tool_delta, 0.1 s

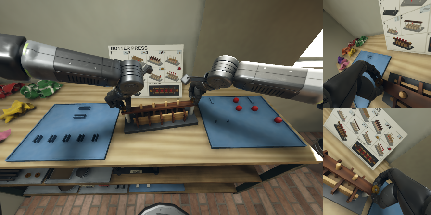R 145 376 414, 0 100 -1, -13 1 99, 19, tips 15 29 124, 24 63 125, 7 62 125, -10 41 57, -22 41 52. L -169 376 367, 0 100 0, 84 0 -55, 19, tips 15 -29 124, 24 -64 125, 6 -63 125, -9 -41 57, -21 -41 52. Base. Head 6 37. Camera 497, -1 72 70, 100 2 0

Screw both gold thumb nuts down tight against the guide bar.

R501500500500499558485t502511498i499494498m500494498r500501498l500501499 L499500499499501557485t499491498i499505499m500504498r499499499l500500500 B500500500
